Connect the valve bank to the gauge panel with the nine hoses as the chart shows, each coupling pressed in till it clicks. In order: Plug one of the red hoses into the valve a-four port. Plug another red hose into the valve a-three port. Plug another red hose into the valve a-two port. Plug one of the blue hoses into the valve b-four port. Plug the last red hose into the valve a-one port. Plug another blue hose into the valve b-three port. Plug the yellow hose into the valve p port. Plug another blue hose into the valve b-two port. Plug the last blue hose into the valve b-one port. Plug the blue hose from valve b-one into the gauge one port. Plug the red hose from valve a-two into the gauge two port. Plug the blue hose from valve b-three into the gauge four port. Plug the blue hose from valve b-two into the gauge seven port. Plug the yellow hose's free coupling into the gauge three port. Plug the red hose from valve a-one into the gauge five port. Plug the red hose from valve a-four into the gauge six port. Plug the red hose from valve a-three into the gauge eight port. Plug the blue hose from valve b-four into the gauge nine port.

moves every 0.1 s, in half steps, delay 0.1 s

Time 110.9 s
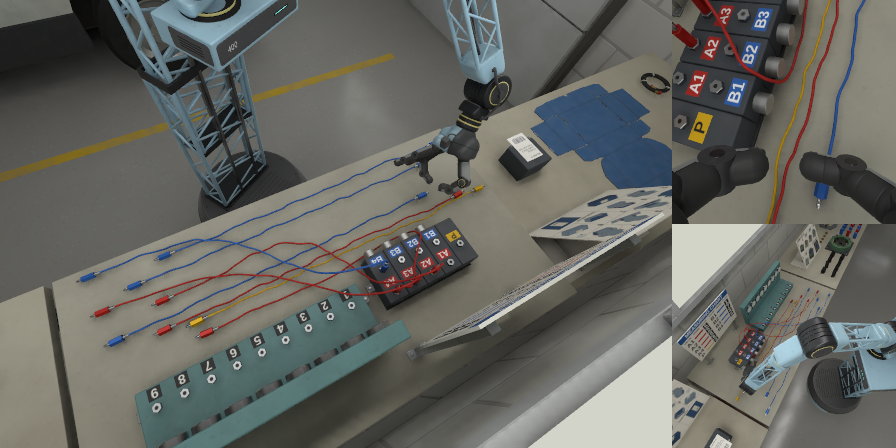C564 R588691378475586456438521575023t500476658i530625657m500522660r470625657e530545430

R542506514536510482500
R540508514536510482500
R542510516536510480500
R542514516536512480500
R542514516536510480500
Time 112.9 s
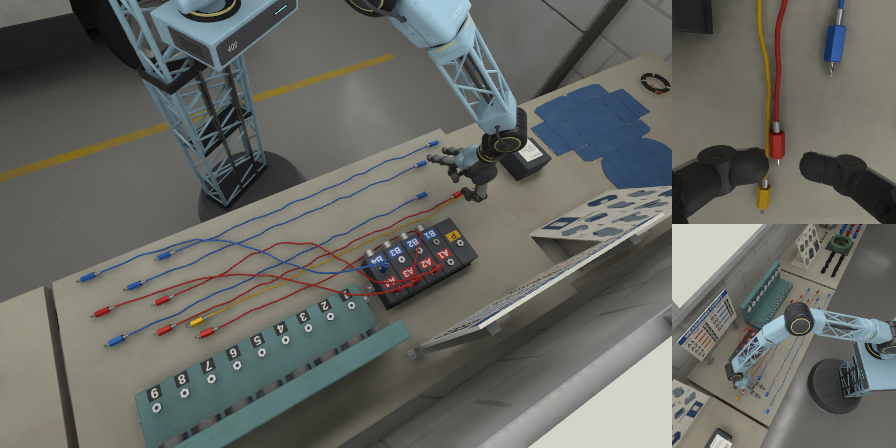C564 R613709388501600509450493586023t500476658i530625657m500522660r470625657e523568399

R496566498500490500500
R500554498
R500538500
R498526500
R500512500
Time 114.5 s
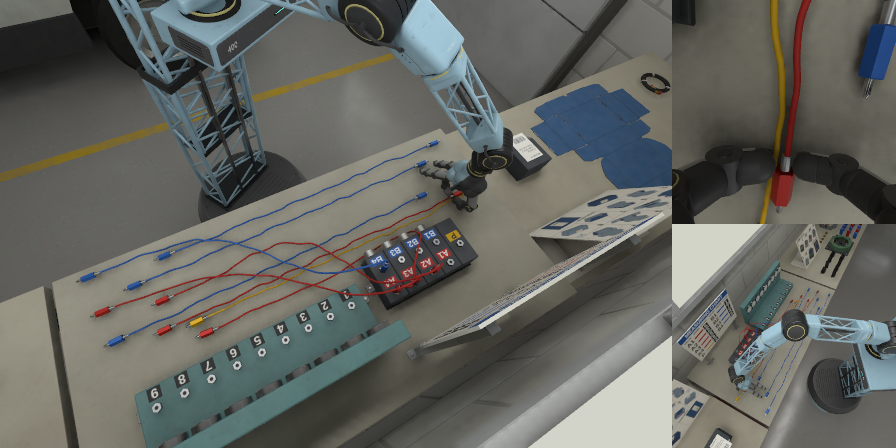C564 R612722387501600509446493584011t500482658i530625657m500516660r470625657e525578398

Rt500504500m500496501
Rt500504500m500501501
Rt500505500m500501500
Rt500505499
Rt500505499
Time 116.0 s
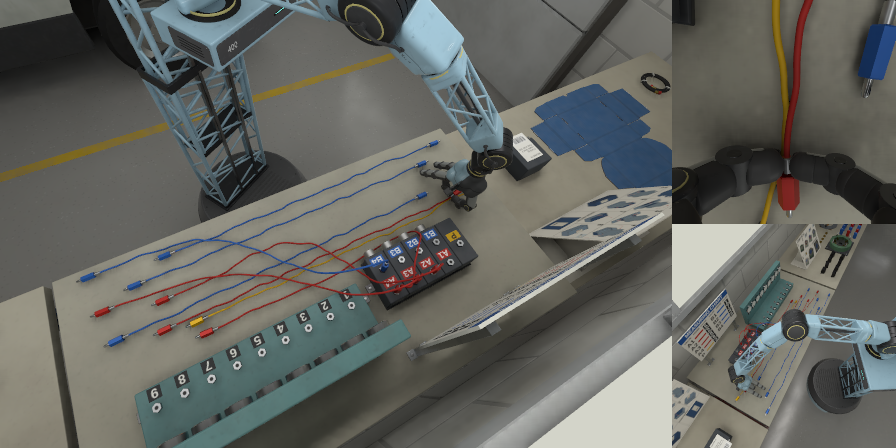C564 R612722387501600509446493584003t500488658i530619661m500514659r470620661e525578398

R500472500i500498501r500498502
R500462500i500499500
R500460500t500503498m500496498r500497503
R500464500i500505496m500495498r500497503
R500474500t500504498i500504497
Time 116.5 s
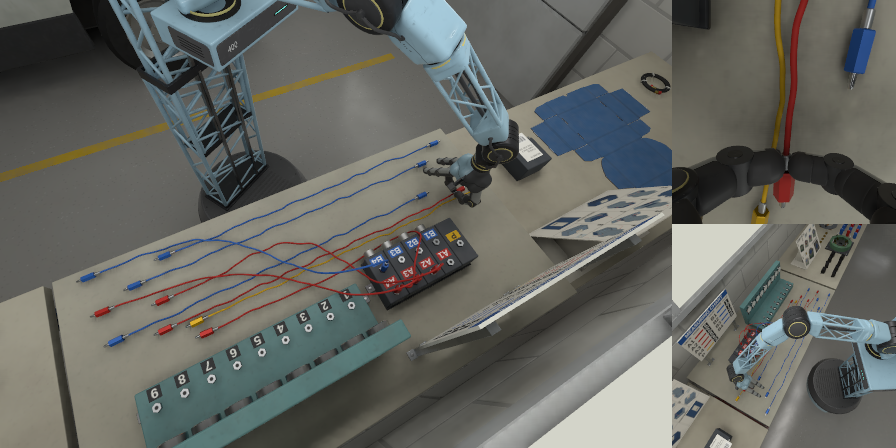C564 R612714387501600508446493584001t500488658i530614666m500513659r470618663e523572398

Ri500503498m500494497r500499501
Rt500505497i500501499m500493496r500499500
Rt500506497i500499500m500492496r500499500
Rt500506496i500498501m500491495
R498496500500498500500t500507496i500495503m500490495r500494504
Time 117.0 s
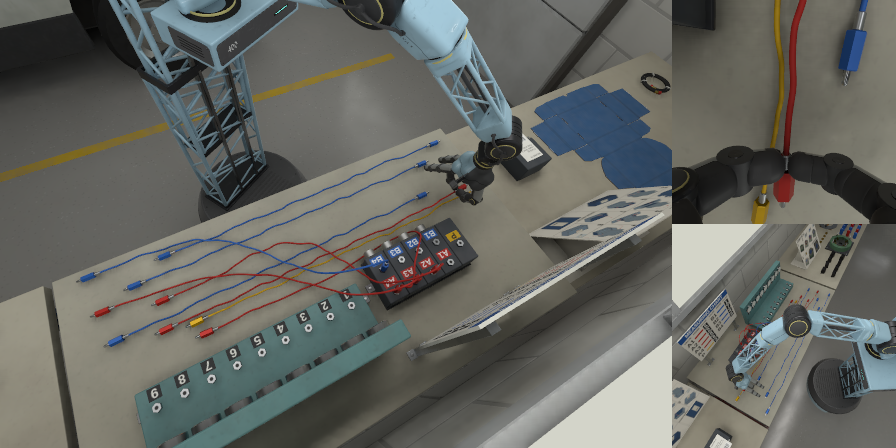C564 R612712387501600509446493584001t500489658i530615665m500513659r470615665e523571398

R498482498496496502500i500492505r500492505
R496466496488492504500t500508495i500492505m500489494r500492505
R494456494478488506500i500492505m500488494r500493504
R492458496472484510500t500509494i500494504m500487493r500494503
R492462492468482512500i500496502r500496502
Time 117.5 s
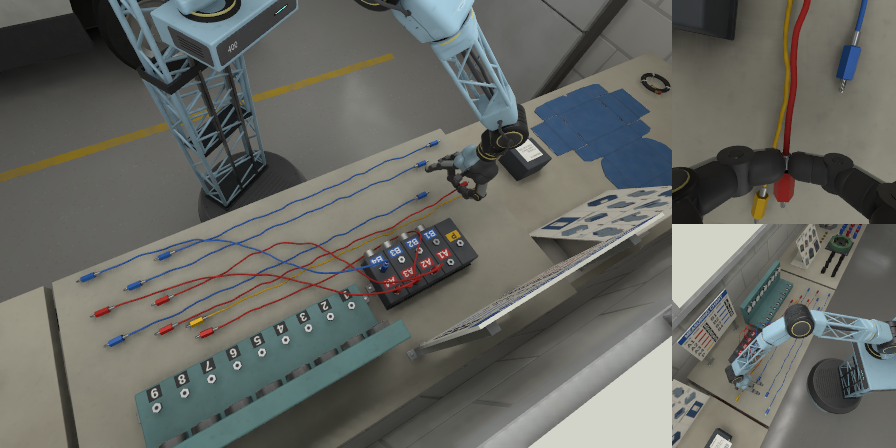C564 R611705386497600496440501580001t500489658i530605671m500513659r470604671e525563405

R490464492466480514500t500510493i500499500m500486492r500499501
R488464490464480514500i500501499m500485492r500502499
R486464490464482514500t500511493i500503498m500484491r500503499
R486468486464482514500i500503498r500503498
R484468484464482514500t500512492i500503498m500483490
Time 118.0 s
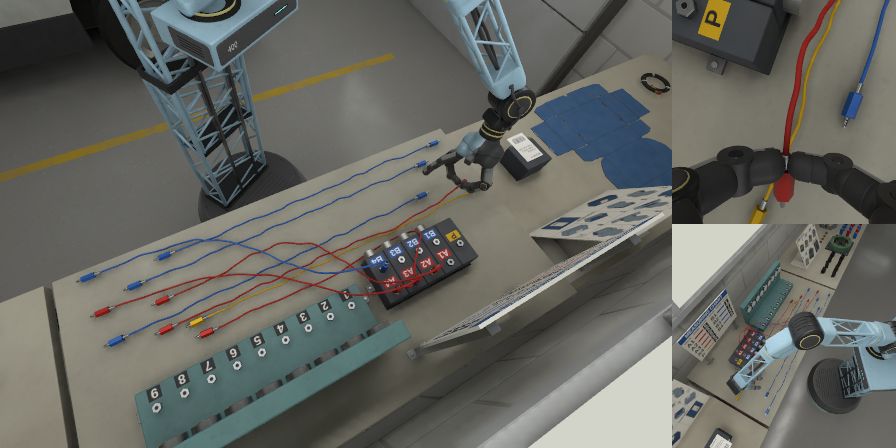C564 R608697383489594467427515566001t500489658i530605671m500513659r470606671e531554423

R482470484464482514500
R482472482464482512500t500513491m500482489
R480474480464482512500
R478476478464482514500t500514490i500500501m500480488
R476476478464480514500
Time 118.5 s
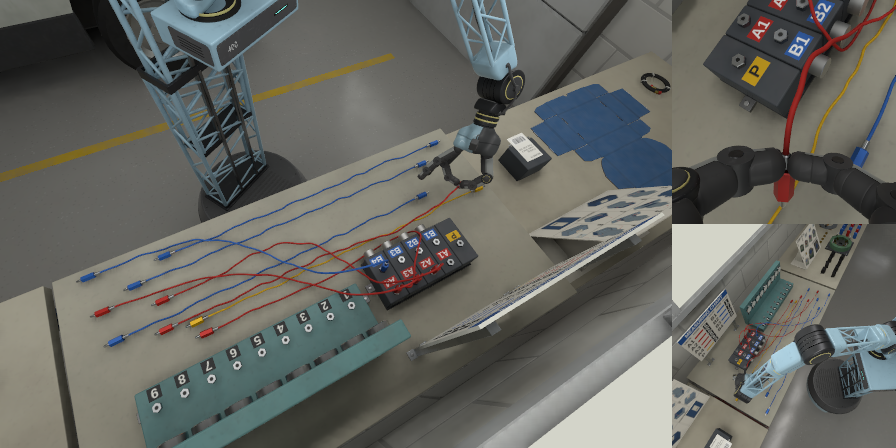C564 R603690377487579440415523548001t500489658i530607670m500513659r470607670e536550440

R476478478464480514500i500499501m500479487r500499501
R474480476464480514500t500515489i500498501m500478487
R474482474464480512500
R474484470464480512500t500516489i500498501m500477486r500498501
R474484470464480512500
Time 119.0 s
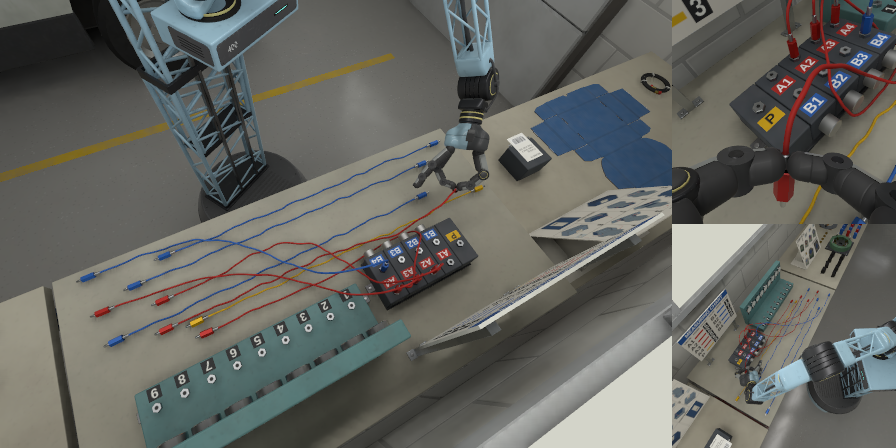C564 R597685370492557418406524526000t500489659i530605671m500512660r470606671e540552456

R472484468466478514500t500517487i500498501m500476484r500498501
R472486466466478514500
R470486464468476512500t500518486i500498501m500475483r500498501
R472488462468476512500
R472488458470474512500t500519485i500498501m500474482r500497502
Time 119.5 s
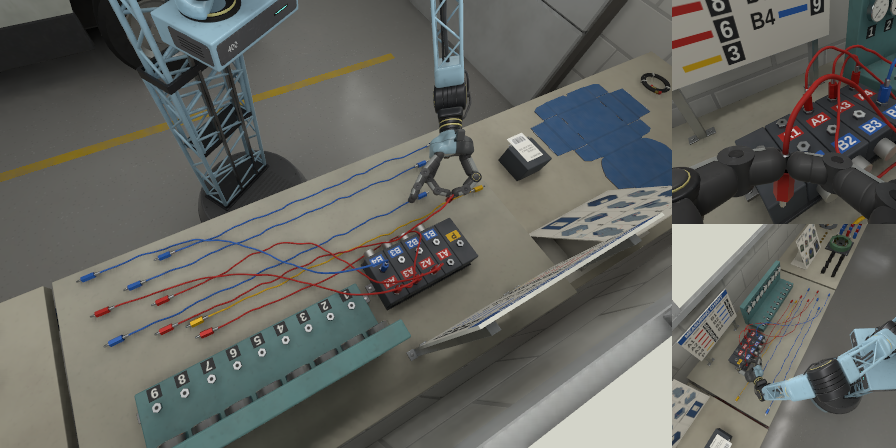C564 R591681361505533406401517501000t500489659i530603672m500512660r470603672e544559468

R476490454470474512500
R478494450470472512500i500498501m500473481r500498501
R482496446472472512500
R487498442474470510500t500520484i500497501m500472480r500498501e516562494
R495500436476470508500
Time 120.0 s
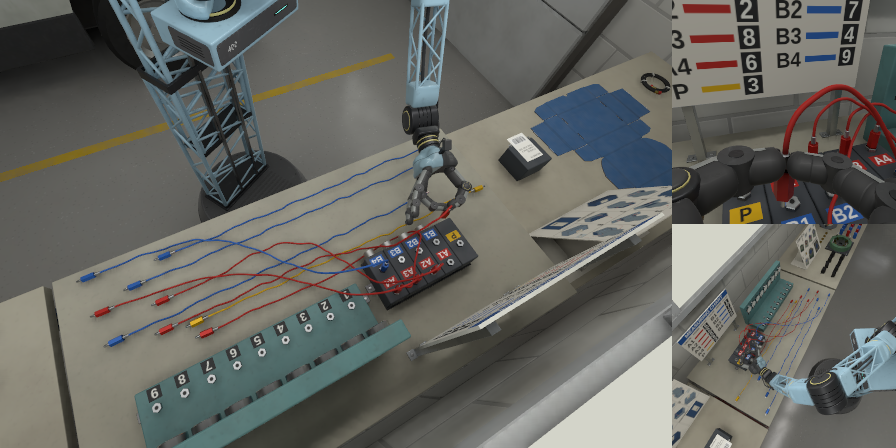C564 R587678349525511404403504475000t500489659i530600673m500512660r470600674e548572473

R507512424482476504500t500521483i500498501m500471479r500498501
R523520416488484500500
R531526414492492498500t500522483i500498501m500468476r500498501
R533530424
R526530446t500523482i500497501m500467475r500498501
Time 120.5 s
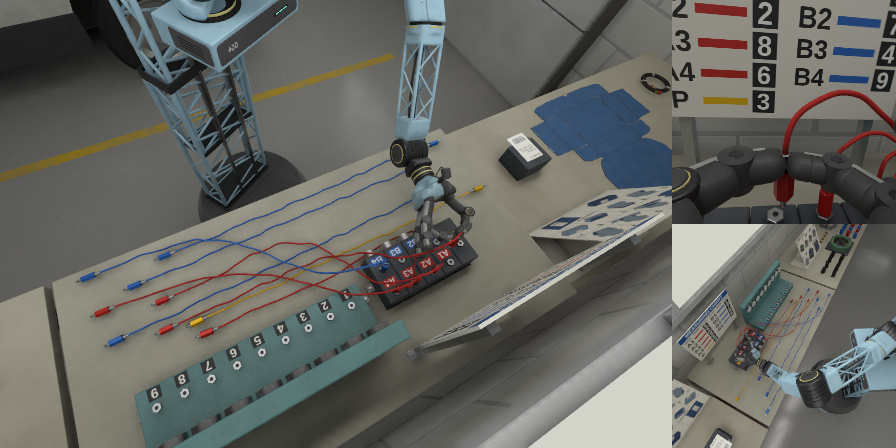C564 R592683329537502407407499463000t500489659i530598675m500512659r470598675e551589461

R516530468
R506526486t500524481i500498501r500498501
R502518494t500523482i500498501m500469476r500497501
R500510498t500520485i500495503m500472481r500494502
Rt500517488i500493503m500477485r500492503
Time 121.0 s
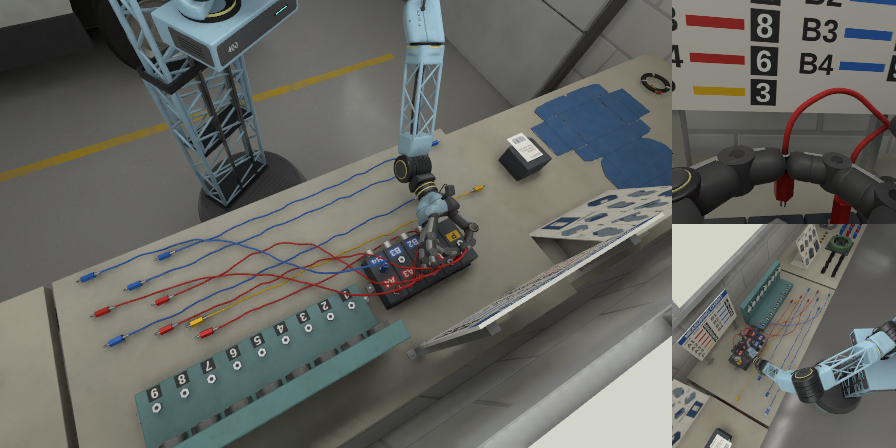C564 R594688325537502407407500463000t500489660i530594676m500512660r470594676e551595457

Rt500514490i500493503m500482489
Rt500513491i500498501m500483490r500499501
Ri500502500r500503499
hold
Ri500503499r500503499
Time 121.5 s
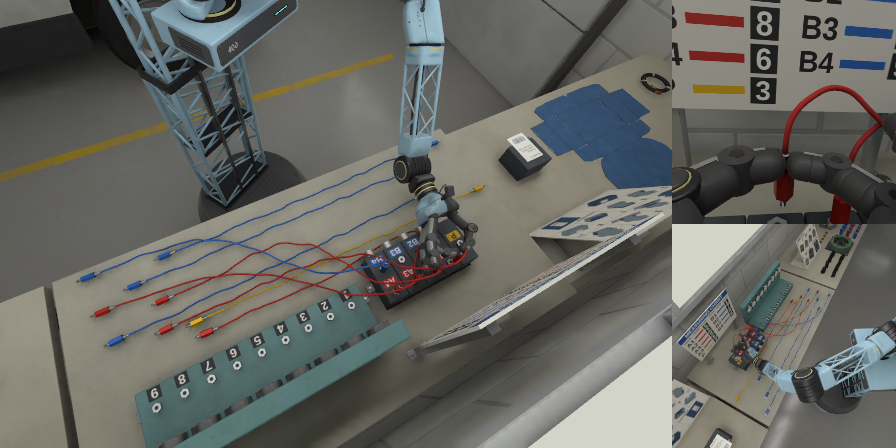C564 R594688325537502407407500463000t500489660i530592678m500512660r470591678e551595457

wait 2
R500504504502500500500i500501499r500501499
R500508508504500500500
R500512510506500500500e498488492
R500514506506500500500e498490490
R500516500e500504494
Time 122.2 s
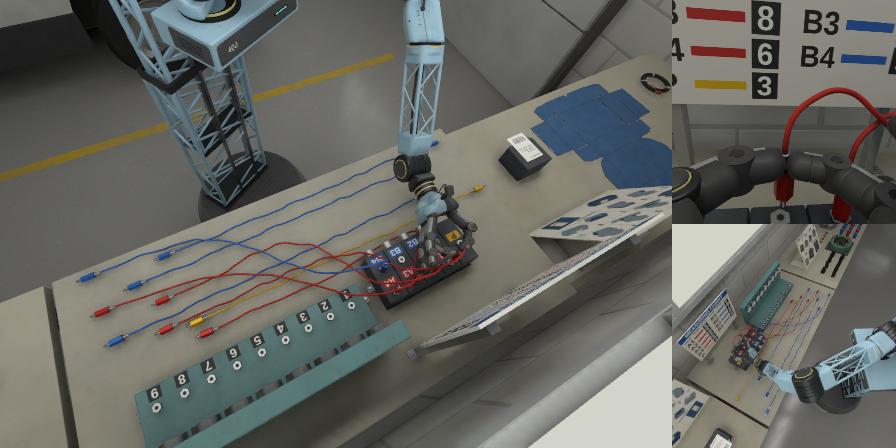C564 R594690326537505407407501463000t500489660i530594676m500512660r470594676e551593456

R500516500
R500518502
R500516500
hold
R500506500502500500500t500515489m500480487r500501500
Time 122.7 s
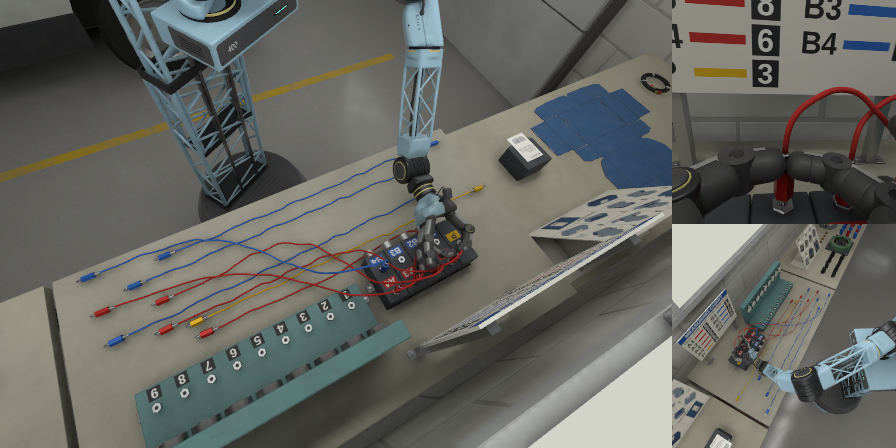C564 R594694326537505407407501463000t500489660i530595676m500512660r470594676e551596455

Rt500517488m500477485
Rt500519486m500474482
Rt500521484m500471479
R500508500500500500500t500524481m500467474
R500512498
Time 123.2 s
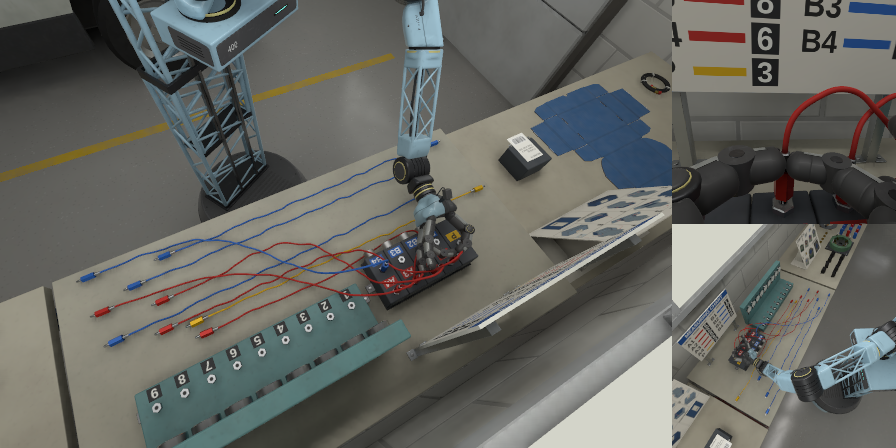C564 R594694326537506407407501463000t500489660i530595676m500511659r470595676e551596455

R500516496498500500500t500525480m500467475
R500516496
R500518498498500500500t500522484m500472481
R498522498t500520485i500501500m500475483r500501500
R498524498t500518487i500503499m500478486r500503499
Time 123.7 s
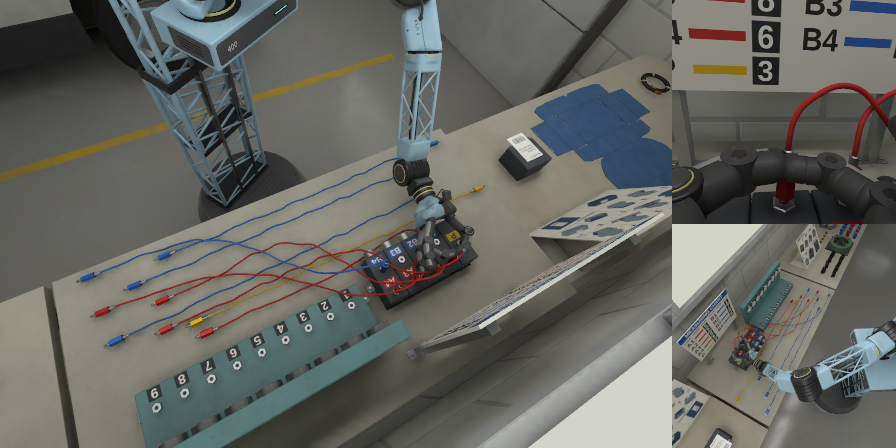C564 R595695326537504407407501463000t500491659i530595676m500508657r470595676e551599455

R498524498t500516489i500505498m500481489r500504498
Rt500514491i500506497m500484491r500505497
Rt500511493i500507496m500487494r500506497
Rt500509494i500507496m500490496r500507496
Rt500507495i500508495m500494498r500508495
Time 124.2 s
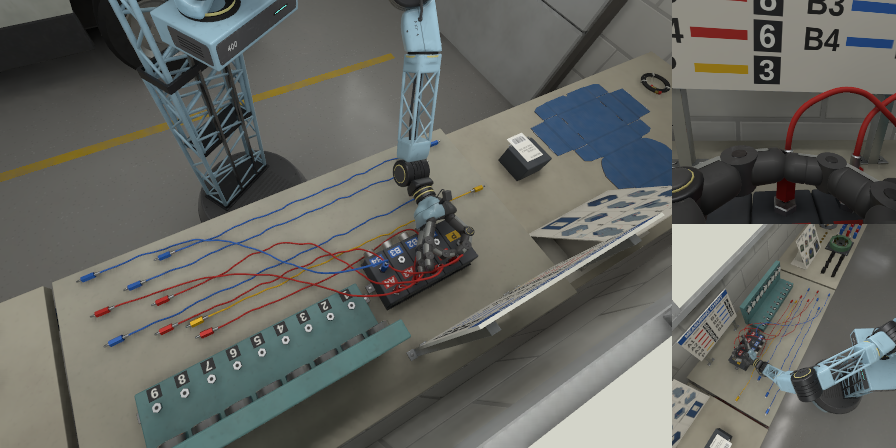C564 R595695326537504407407500463000t500491659i530603673m500508657r470602673e551599455

Rt500505497i500508495m500497500r500509495
Rt500505497i500508495m500498500r500510494
Ri500508495r500508494
Rt500505497i500506496r500505496
R496526498i500504497r500505496
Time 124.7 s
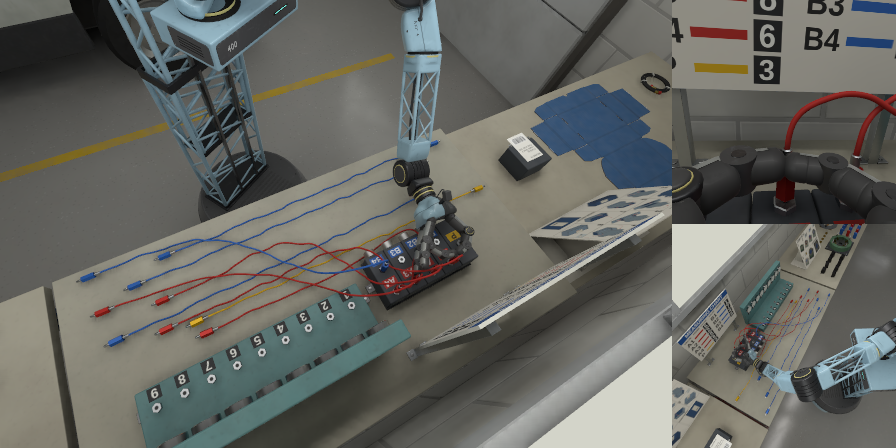C564 R595695326537504407407500463000t500490659i530614666m500509658r470613666e551599455

R496528498
Ri500502499
hold
hold
R494520498i500502498
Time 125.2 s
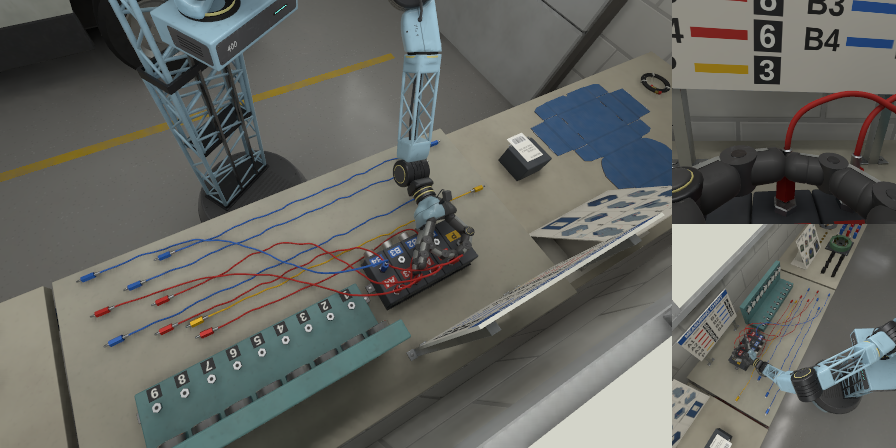C564 R595695326537504407407500463000t500490659i530618663m500509658r470616664e551600455

R494512498
R496504498
R496498498i500504497
R498490498500500498500
R498482498
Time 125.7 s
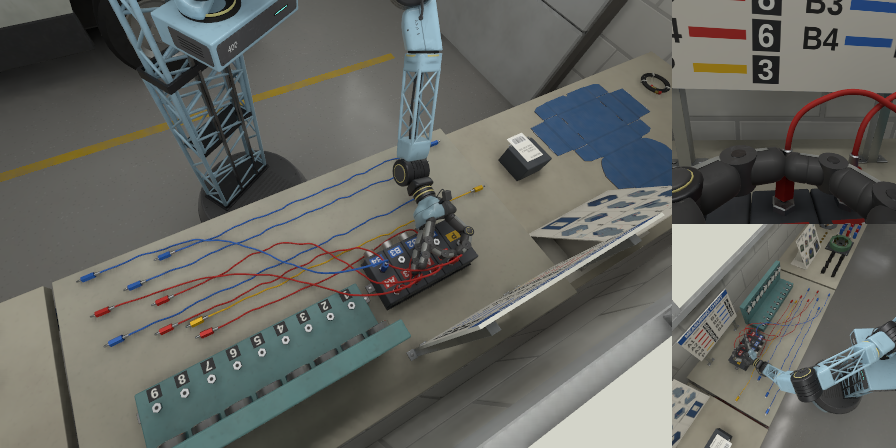C564 R595695326537505407407501463000t500490659i530617664m500509658r470617663e551598456

R500480498
R500484500i500501499m500496499
Rt500506496i500499500m500495499r500498502
R500496500i500498501m500494498r500496503
Rt500507495i500499500r500495504
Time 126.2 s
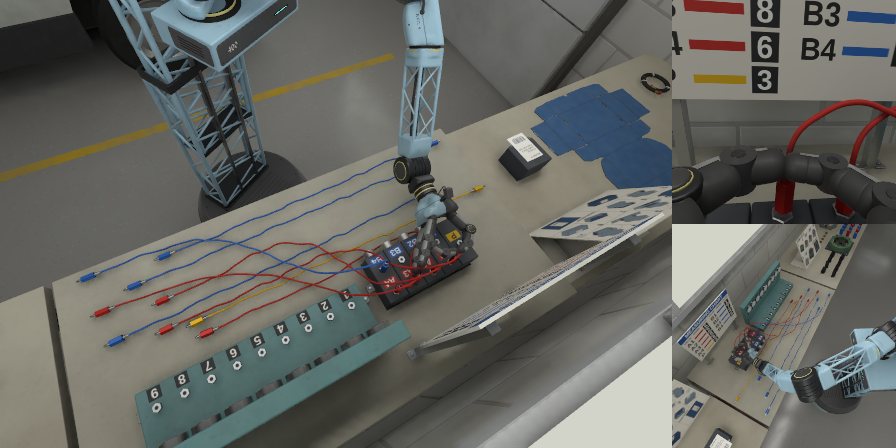C564 R595692326537504407407502463000t500490659i530616664m500509658r470616664e551596456

Rm500493497
Rt500508495i500504497m500492497r500498501
hold
R500498500498500502500t500509494i500505496m500491496
R502492500498500504500m500490496
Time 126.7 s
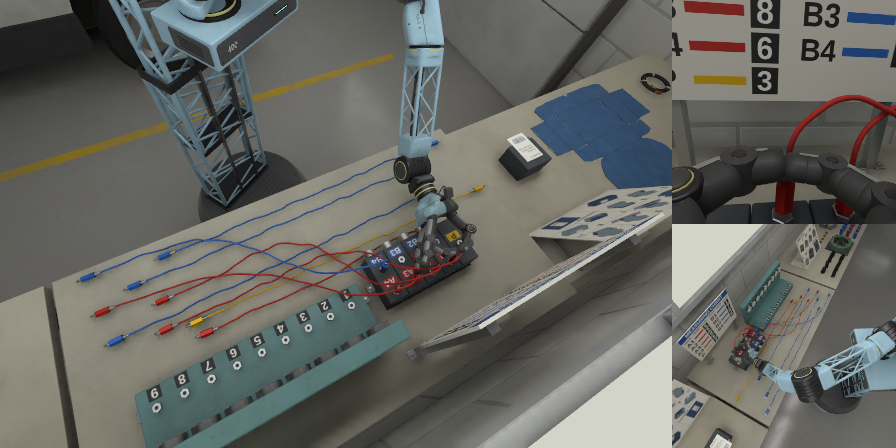C564 R595692326537504407407501463000t500491659i530614666m500509658r470611667e551596456

R502488502496500506500m500490495
R502490502t500510494m500489495
R500500502498500504500t500510493m500488494
R502508500t500511493r500499501e500504494
R500508500500500500500t500511492i500503497m500487493
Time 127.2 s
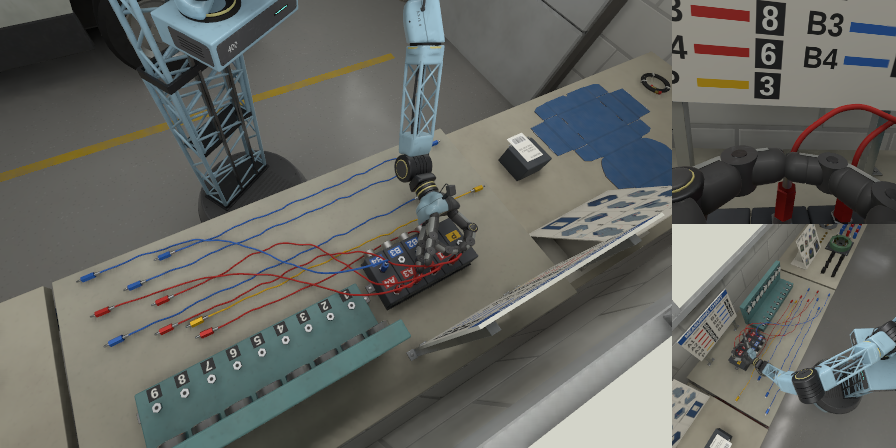C564 R595690326537504407407497463000t500491659i530613667m500509658r470611667e551595457

Rm500486493
Rt500512492i500503498r500498501
Rt500512491m500485492
Ri500504497m500484491r500498501
Rt500513491
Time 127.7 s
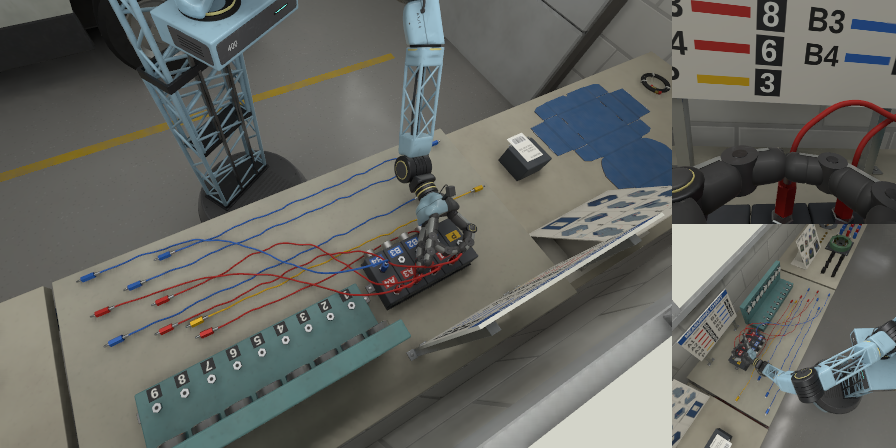C564 R595691326537504407407497463000t500491659i530614666m500509658r470609669e551595457

Rm500483490r500499501
Rt500514490i500501499m500482490r500498501
R502504500498500502500i500501499r500498501
R504510502498500506500i500501499m500481489r500498501
R504514502t500515489m500480488r500499501
R502514500498500504500i500502498r500498501
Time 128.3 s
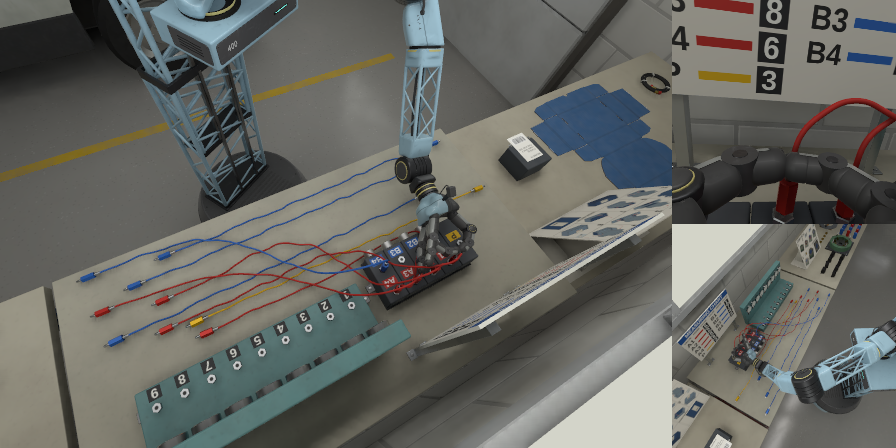C564 R596692326537504407407495463000t500491659i530611668m500508658r470606670e551597457

R498512500t500516488m500479487r500498501
R498512500500500502500i500503498r500498501
R500506500i500504497m500478486r500499501
Rt500517487i500504497r500498501
Rm500477485r500498501
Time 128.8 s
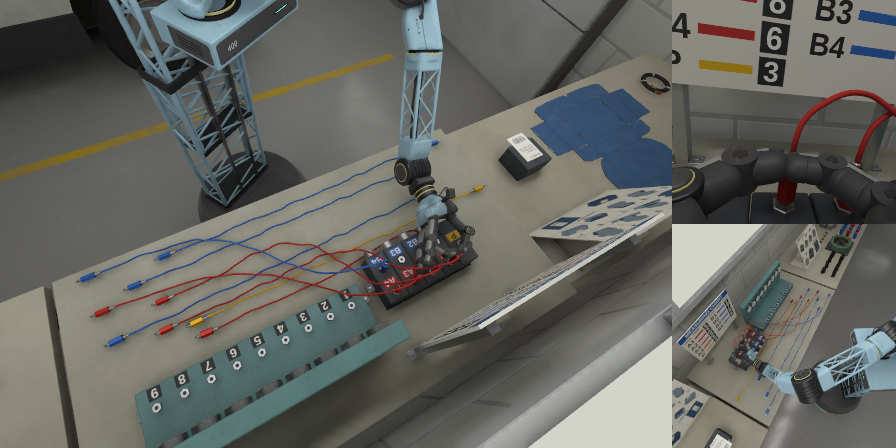C564 R596695326536504407407493463000t500492659i530612668m500509658r470604672e551599457

Ri500498501m500476485r500498501
Rt500518486i500496503m500476484r500499501
R500502500i500495503m500475483r500498501
R500504500t500519486
R500504500t500519485i500498501m500474482r500498501
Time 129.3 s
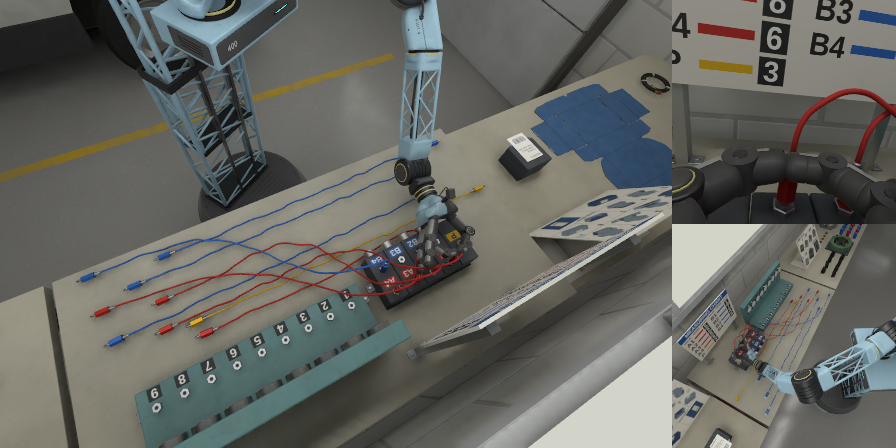C564 R596695326536504407407493463000t500492659i530607670m500509658r470601673e551599457

Ri500497502r500499501
Rt500520485i500495502m500473481r500498501
Rt500520484i500496502m500472480
Ri500496502r500498501
Rt500521483i500494503m500471479r500498501
R500502500
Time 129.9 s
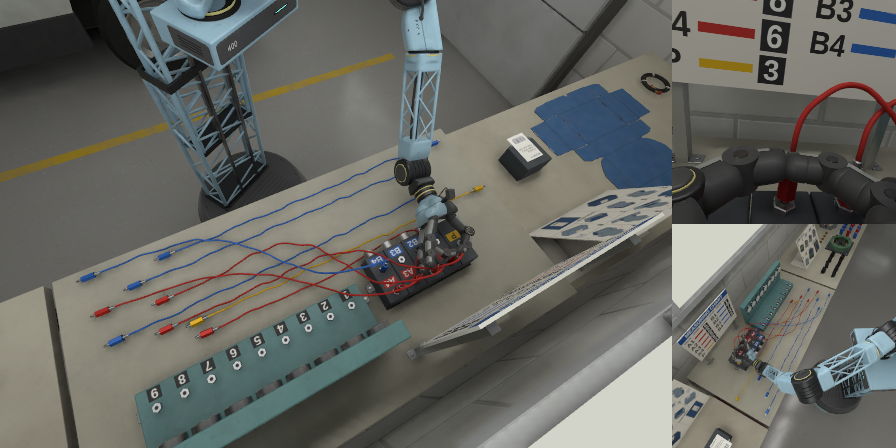C564 R596695326536504407407493463000t500492659i530603672m500509658r470598675e551600457

R500504500m500470478r500498501
R500506500t500522482i500495502m500470477r500498501
Rm500469477r500498501
Ri500496502
hold
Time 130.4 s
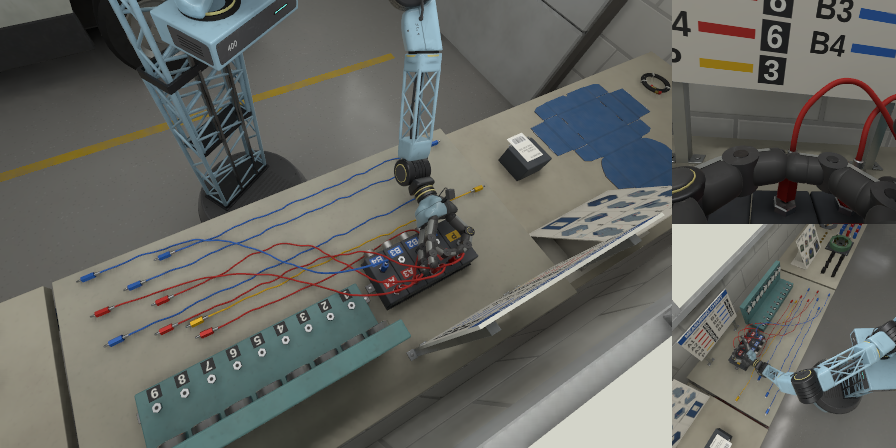C564 R596695326536504407407493463000t500492659i530597675m500509658r470596676e551600457

Rr500499500
hold
R500500498
R500492498
R500484500
R500478500
R500476500t500519485i500496501m500473481r500498501
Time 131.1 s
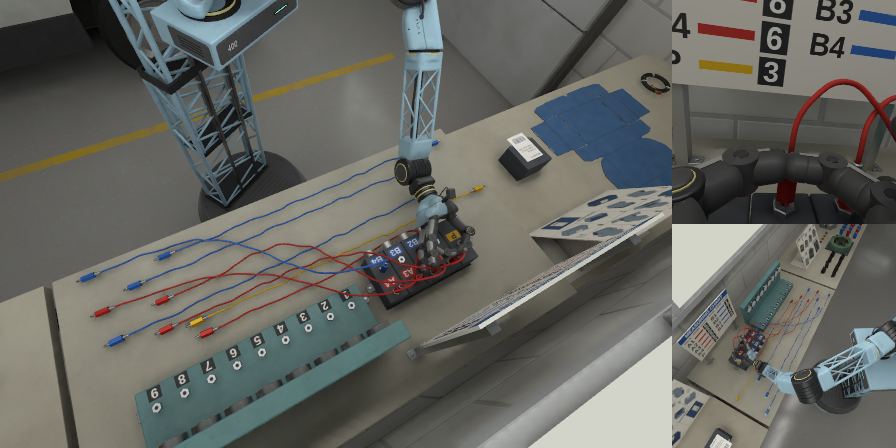C564 R596693326536504407407493463000t500492659i530596676m500509658r470595676e551598458

R500478498t500518486i500497501m500475483
R500480500t500520484i500498501m500472480r500499501
R500482500t500522482m500469477
R500486500i500501500r500501500
hold
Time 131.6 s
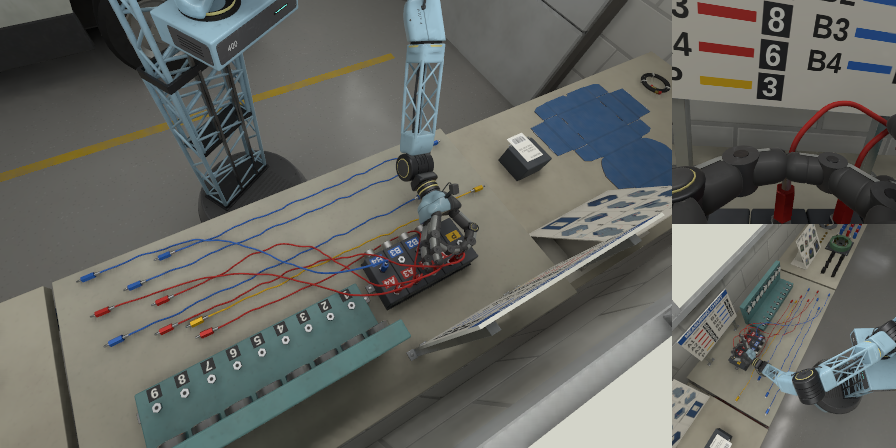C564 R596688326537504407407493463000t500492659i530594677m500509658r470594677e551594459

R498498500
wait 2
Rt500521483m500470478r500501499
Rt500512489i500509495m500480486r500509495
Rt500495496i500517491m500499497r500519490
Rt500485500i500522487m500512502r500522487
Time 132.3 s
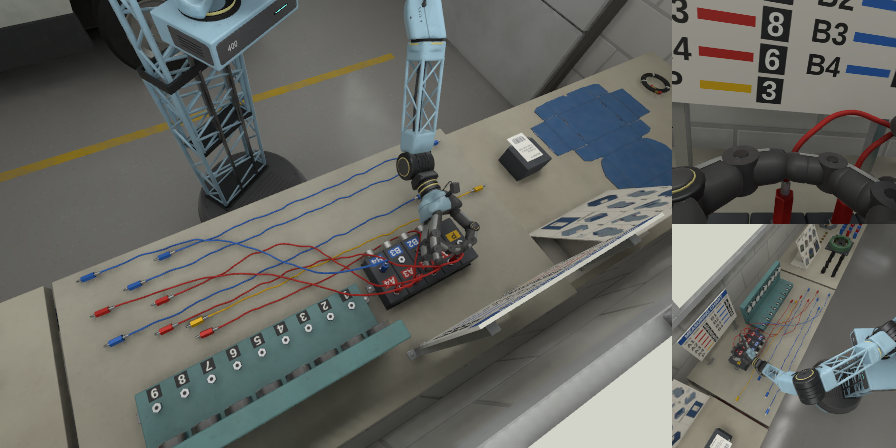C564 R596688326536504407407493463000t500491658i530602673m500508657r470603672e551594459

Rt500485501i500520487m500514503r500518488
Rt500489501i500514489m500512504
R500500500i500509493
Rr500505495
Rr500505496
